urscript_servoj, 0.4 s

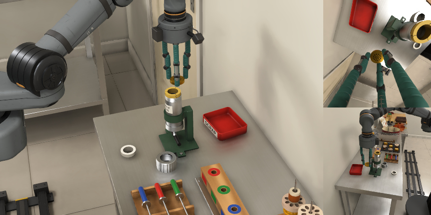R joints 11 -45 61 56 -21 75 -150, 620 243 163, -1 -1 -100, -30 -95 1, 44. Torso joints 866. Camera 230 -1125 1031, 20 80 -57, 96 -27 -5
servoj([0.1858, -0.7787, 1.0592, 0.9815, -0.3726, 1.3126, -2.6133])
rq_move(168)
set_torso([0.866])

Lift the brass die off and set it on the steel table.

servoj([0.2166, -0.8168, 1.2742, 0.9305, -0.3016, 1.0996, -2.6343])
rq_move(184)
set_torso([0.865])
